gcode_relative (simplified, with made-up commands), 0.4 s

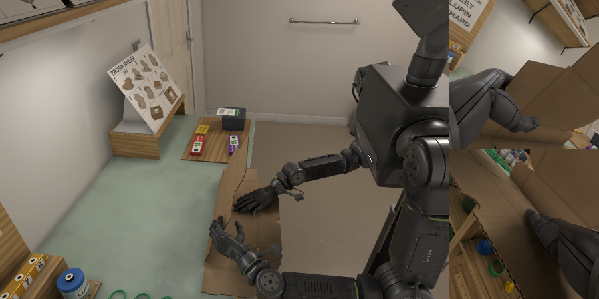R 394 -65 812, 29 16 -94, 81 48 33, 26, tips 47 87 62, 22 121 81, 3 130 84, -15 122 82, -34 104 71. L 473 127 972, 19 -98 -9, -92 -15 -36, 39, tips 13 -13 104, 18 -63 105, 3 -65 105, -10 -66 102, -24 -68 92. Base. Camera 405 683 1599, 11 -82 -56, -99 -13 -1

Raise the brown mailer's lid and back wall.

T1 G91 G1 X-0.3 Y0.2 Z0.2 A0.0 B0.0 C0.0 S10.2
T1 M100 (index) -0.5 -1.1 -0.1
T1 M100 (middle) 0.9 -1.8 0.2
T1 M100 (little) -0.1 1.2 -1.3
T2 G91 G1 X-35.8 Y0.0 Z-29.4 A2.5 B-12.6 C1.3 S38.7
T2 M100 (index) 0.4 -1.4 0.6
